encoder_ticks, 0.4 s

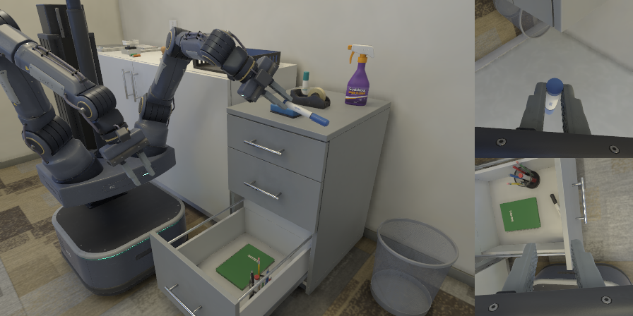R joints -23 19 -9 108 -6 41 21, 461 -95 636, 24 28 -93, -4 -95 -30, 36. L joints -22 43 -2 51 -66 75 5, 685 228 820, 52 59 -62, 12 67 73, 16. Torso joints 131. Camera 1157 -440 1041, -63 64 -43, 72 70 -1
1786,2260,1948,3272,1979,2518,2285,36,1799,2540,2021,2624,1294,2907,2103,16,131

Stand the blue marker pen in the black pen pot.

1899,2298,1982,3355,2051,2340,2164,36,1752,2580,2038,2614,1281,2925,1949,0,131
